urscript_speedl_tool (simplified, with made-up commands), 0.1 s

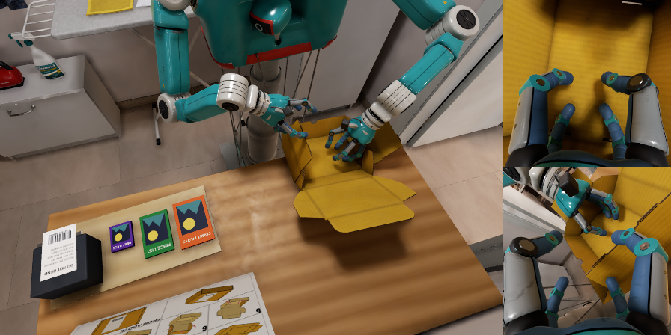R 131 570 467, 84 54 5, -54 84 -5, 80, tips 0 -47 123, 46 0 123, 0 47 123, -46 0 123. L 256 681 436, -49 85 -20, -81 -36 47, 51, tips 0 32 123, 32 0 123, 0 -33 123, -32 0 123. Base. Camera 708, -1 87 49, 100 1 0

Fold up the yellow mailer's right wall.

right: speedl(in_tool([-0.003, -0.094, -0.057, 0.00, 0.00, 0.00]), a=5)
right: rq_move(102)
right: set_thumb([0.000, 0.000, 0.000])
right: set_index([0.000, 0.000, 0.000])
right: set_middle([0.000, 0.000, 0.000])
right: set_ring([0.000, 0.000, 0.000])
left: speedl(in_tool([0.000, 0.000, 0.000, 0.00, 0.00, 0.00]), a=5)
left: rq_move(118)
left: set_thumb([0.000, 0.000, 0.000])
left: set_index([0.000, 0.000, 0.000])
left: set_middle([0.000, 0.010, 0.009])
left: set_ring([0.000, 0.000, 0.000])
set_base([0.000, 0.000, 0.00])
